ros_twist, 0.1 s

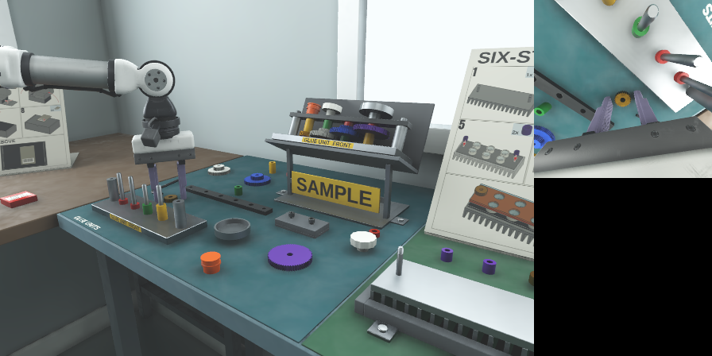R 689 95 13, 0 0 -100, -70 71 0, 39. Base. Camera 165 -443 269, 82 49 -30, 50 -87 -4

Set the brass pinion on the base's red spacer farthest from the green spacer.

twist: {linear: {x: 0.000, y: 0.000, z: 0.000}, angular: {x: 0.00, y: 0.00, z: 0.00}}
gripper: {position: 0.000}
cmd_vel: {linear: {x: 0.000, y: 0.000}, angular: {z: 0.00}}
